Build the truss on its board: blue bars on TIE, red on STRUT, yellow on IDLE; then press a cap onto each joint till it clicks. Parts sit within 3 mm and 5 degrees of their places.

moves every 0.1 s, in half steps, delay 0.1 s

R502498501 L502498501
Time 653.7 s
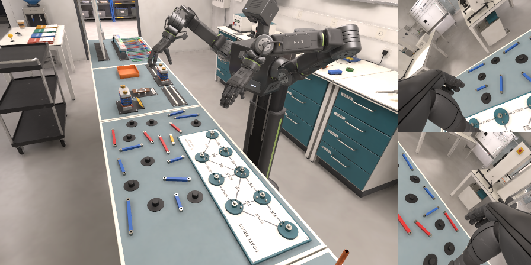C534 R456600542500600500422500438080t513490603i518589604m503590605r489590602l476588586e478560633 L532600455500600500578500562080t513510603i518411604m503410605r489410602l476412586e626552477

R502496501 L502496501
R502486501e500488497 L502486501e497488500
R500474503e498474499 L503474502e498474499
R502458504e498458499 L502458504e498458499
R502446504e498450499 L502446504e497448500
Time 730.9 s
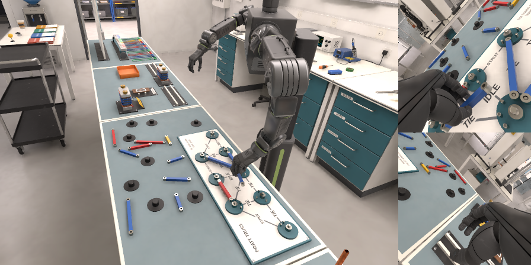C534 R495630613500600500418500443031t513517605i520561606m505561605r491534555l482533550e572561666 L546669436498600500599502517006t511464602i518445607m503445607r492466556l482467550e558560407

L548526493
L522522497
hold
hold
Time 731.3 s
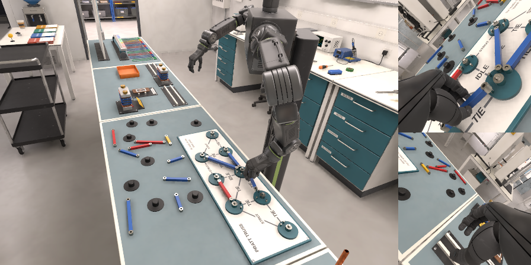C534 R496630613500600500418500443031t513517605i520561606m505561605r491534555l482533550e572561666 L556673434499600501599501514006t511464602i518445607m503445607r492466556l482467550e556566408

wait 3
L500500500
hold
hold
L500500502499496504500
L503500504495492511500
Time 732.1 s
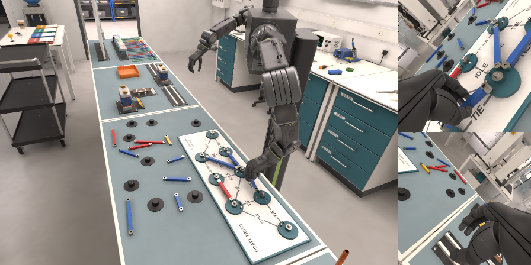C534 R495630613500600500418500443031t513517605i520561606m505561605r491534555l482533550e572561666 L557674434499600500599501514006t511464602i518445607m503445607r492466556l482467550e555567408

L503502504492486517500
L505502505491484520500e505544507
L505504509492484517500e521540507
L507502505494486515500e543520502
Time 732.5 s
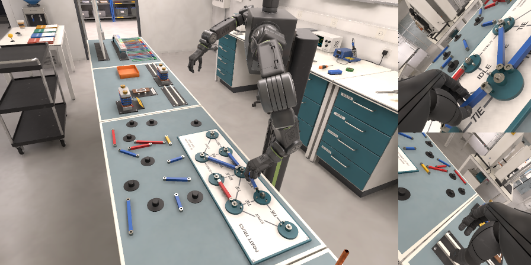C534 R495630613500600500418500443031t513517605i520561606m505561605r491534555l482533550e572561666 L556674435491600497597509520006t511464602i518445607m503445607r492466556l482467550e554573409

L505502505496488513500e553510501
L503500504495490511500e561504501
L502498500494490511500e561500501
L504498497492490513500e565504505
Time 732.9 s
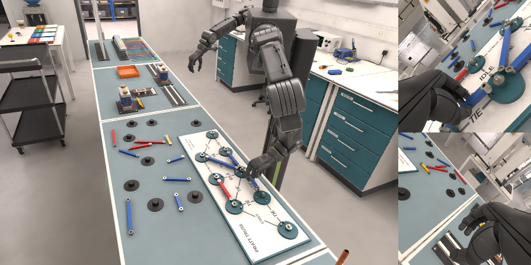C534 R496630613500600500418500443031t513517605i520561606m505561605r491534555l482533550e572561666 L557674436484598493595517527006t511464602i518445607m503445607r492466556l482467550e562575409

L504498497490488516500e572508510
L504500499492488513500e564508511
L502500500493490509500
L502500502
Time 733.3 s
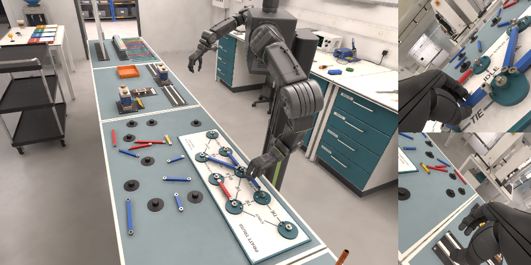C534 R495630613500600500418500443031t513517605i520561606m505561605r491534555l482533550e572561666 L557674436478597488592525532006t511464602i518445607m503445607r492466556l482467550e574576410

hold
hold
hold
hold
